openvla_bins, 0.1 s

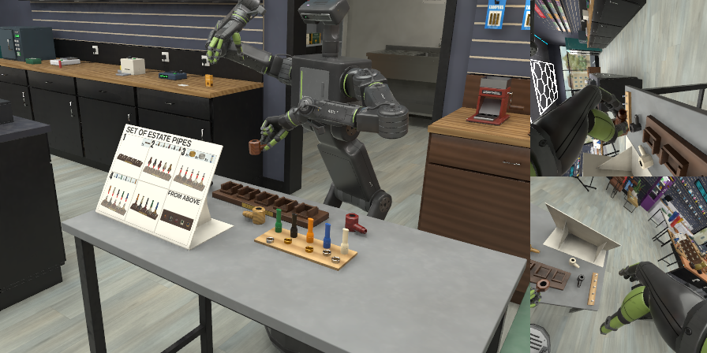R -133 -421 1757, -1 94 34, -80 20 -57, 96, tips 15 -12 123, 21 106 124, 4 106 125, -13 107 122, -28 104 102. L -2 -107 1733, -65 76 2, 35 32 -88, 14, tips 16 -32 124, 23 -61 125, 8 -61 124, -10 -43 56, -22 -42 51. Base. Camera 642, 1 -94 -34

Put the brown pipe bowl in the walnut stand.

128 128 128 128 128 128 255 128 128 128 128 128 128 128 128 128 128 128 128 128 128 128 128 128 128 128 128 128 0 128 128 128 128 128 128 128 128 128 128 128 128 128 128 128 130 138 124
